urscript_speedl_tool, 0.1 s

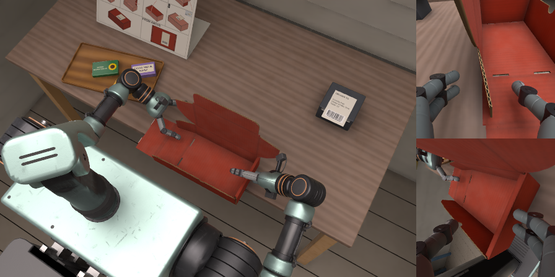R 52 1136 389, -61 67 43, 74 67 1, 77, tips 0 -47 146, 12 46 147, -12 47 147. L -146 1210 596, 73 53 -43, -56 10 -82, 73, tips 0 46 145, 12 -44 147, -12 -45 147. Base. Camera 2030, -5 91 41, 100 6 0

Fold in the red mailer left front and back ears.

speedl(in_tool([0.022, 0.011, 0.007, 0.35, 0.49, -1.03]), a=5) # right
rq_move(97) # right
set_thumb([0.000, 0.000, 0.000]) # right
set_index([0.000, 0.000, 0.000]) # right
set_middle([0.000, 0.000, 0.000]) # right
speedl(in_tool([0.000, 0.000, 0.000, 0.00, 0.00, 0.00]), a=5) # left
rq_move(106) # left
set_thumb([0.000, 0.000, 0.000]) # left
set_index([0.000, 0.000, 0.000]) # left
set_middle([0.000, 0.000, 0.000]) # left
set_base([0.000, 0.000, 0.00])
